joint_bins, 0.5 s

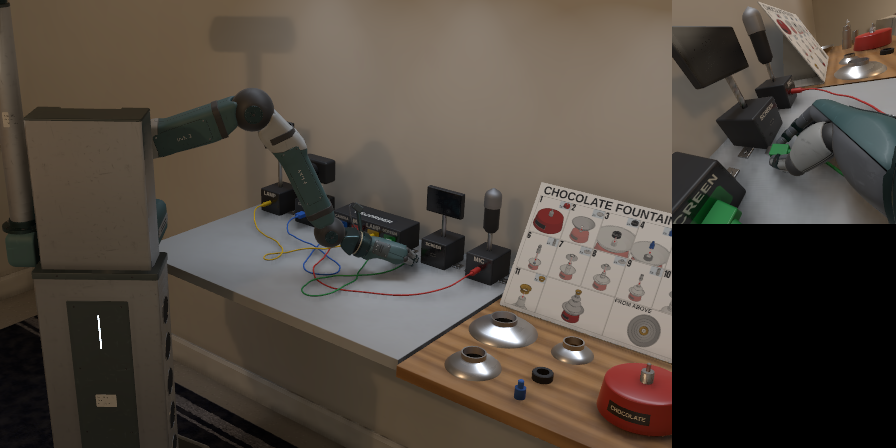R joints 81 63 92 -41 69, 205 -698 22, 65 -54 -53, -64 -77 0, 8, tips 12 29 124, 16 60 126, 7 45 63. Torso joints 602. Base. Camera -1898 -507 946, 93 0 -37, 0 -100 1

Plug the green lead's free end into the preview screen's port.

126 132 114 145 121 0 128 128 128 128 128 128 128 128 128 128 128 128 128
